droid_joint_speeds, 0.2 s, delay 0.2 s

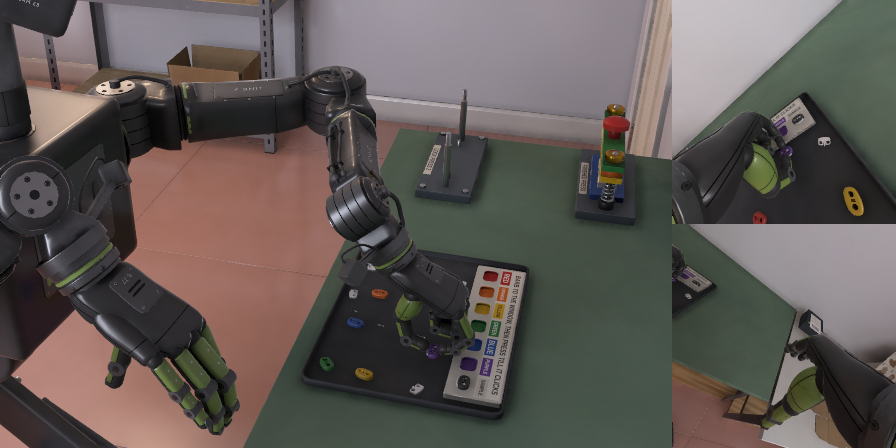R joints 113 72 -73 127 -91 96 -126, 384 -274 211, 0 0 -100, 100 0 0, 96, tips 15 -12 123, 21 106 124, 4 106 125, -13 107 122, -28 104 102. L joints 92 32 -94 101 53 -77 78, 554 96 19, 3 1 -100, -100 -6 -3, 4, tips 18 -33 106, 18 -59 108, 6 -44 66, -10 -41 59, -22 -40 54. Torso joints 242. Base. Camera 745 -843 789, -28 81 -52, 94 33 0

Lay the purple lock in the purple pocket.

[0.00, 0.00, 0.00, 0.00, 0.00, 0.00, 0.00, 0.00, 0.000, 0.000, 0.000, 0.000, 0.000, 0.000, 0.000, 0.000, 0.000, 0.000, 0.000, 0.000, 0.000, 0.000, 0.000, -0.01, -0.04, 0.01, -0.13, 0.01, 0.05, -0.08, 0.98, 0.000, 0.000, 0.000, 0.000, 0.000, 0.000, 0.000, 0.000, 0.000, 0.000, 0.000, 0.000, 0.000, 0.000, 0.000, 0.000, 0.000, 0.000, 0.00]
